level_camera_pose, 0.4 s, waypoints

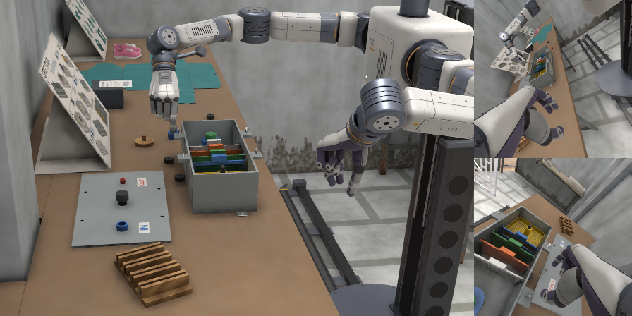R -155 593 1567, 3 100 1, 11 0 -99, 34, tips 15 13 124, 15 80 125, 6 43 74, -10 40 66, -22 40 59. L 220 532 1100, -1 100 0, 43 0 -90, 35, tips 15 -22 125, 24 -71 125, 6 -72 126, -10 -40 66, -21 -39 59. Base. Camera 752, 1 40 92, 100 -3 0
R461648642503600501511500401034t500500500i500500500m500500500r500500500l500500500 L555633525499600500543500410035t500500500i500500500m500500500r500500500l500500500 B500500500

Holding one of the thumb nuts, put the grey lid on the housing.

R462651636511599502517500401034m499500500 Li500499500
